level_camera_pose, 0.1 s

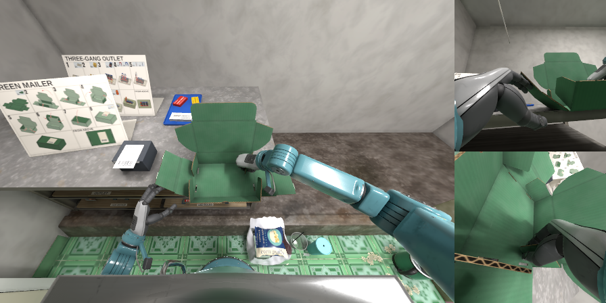R 79 523 340, 14 95 29, -89 -1 46, 0, tips 14 39 124, 20 51 125, 4 52 125. L -206 514 220, 63 28 72, 26 80 -54, 71, tips 15 -3 124, 21 -89 126, 4 -91 126. Base. Head 0 50. Camera 1392, 0 77 64, 100 0 0
R520631335514595529411499546000t500500500i500500500m500500500 L448629305563528572526580446071t500500500i500500500m500500500 B500500500 E500500

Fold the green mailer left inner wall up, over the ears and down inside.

R520634335515595527411501546000t505531485i499481490m501490495 L453624305567528569541564435072t500501500i500499500m500501500
